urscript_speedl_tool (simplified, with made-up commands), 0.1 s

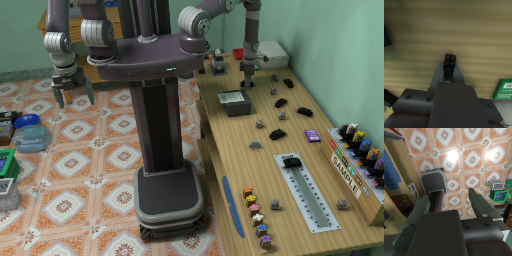R -427 660 931, 0 100 0, -99 0 -17, 94. L 264 957 1486, -1 100 0, 4 0 100, 22. Base. Camera 985, -2 65 76, 100 3 0

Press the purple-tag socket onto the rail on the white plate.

right: speedl(in_tool([0.000, 0.000, 0.000, 0.00, 0.00, 0.00]), a=5)
right: rq_move(0)
left: speedl(in_tool([-0.016, -0.040, -0.106, 0.00, 0.00, 0.26]), a=5)
left: rq_move(254)
set_base([0.000, 0.000, 0.00])
